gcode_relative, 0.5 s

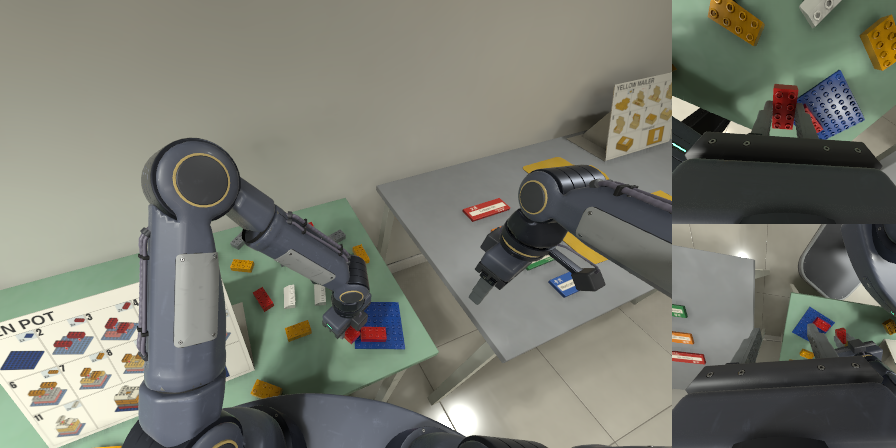R 347 -243 294, 0 0 -100, -65 76 0, 66. L 334 13 72, 0 0 -100, 80 -61 0, 30. Base. Camera 51 7 759, 67 7 -74, 10 -99 0

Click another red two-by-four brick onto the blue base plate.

T1 G91 G1 X0.0 Y-0.4 Z-0.1
T2 G91 G1 X62.0 Y-76.7 Z-3.2 A0.0 B-0.1 C33.8 S0.0
